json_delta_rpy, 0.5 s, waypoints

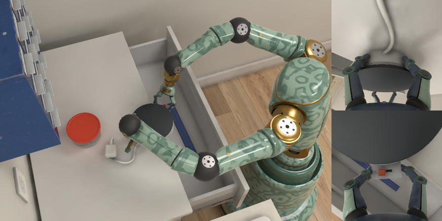R 492 174 200, 2 45 -89, 100 -6 0, 37, tips 0 -25 95, 0 23 96. L 500 330 209, -1 -25 -97, 100 -7 0, 50, tips 0 30 96, 0 -31 97. Camera 168 822 1357, 23 -47 -85, -90 -43 0

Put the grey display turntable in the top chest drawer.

{"right": {"position": {"x": -12.5, "y": -12.9, "z": 37.3}, "rotation": {"roll": -0.7, "pitch": 0.0, "yaw": 3.5}, "grip": 0.27, "thumb": {"thumb_x": 0.0, "thumb_y": 35.4, "thumb_z": -17.8}, "index": {"index_x": 0.0, "index_y": -46.4, "index_z": -37.8}}, "left": {"position": {"x": -20.3, "y": -22.2, "z": 37.4}, "rotation": {"roll": -0.8, "pitch": 0.0, "yaw": 3.8}, "grip": 0.03, "thumb": {"thumb_x": 0.0, "thumb_y": -18.4, "thumb_z": -3.3}, "index": {"index_x": 0.0, "index_y": 28.0, "index_z": -7.0}}}
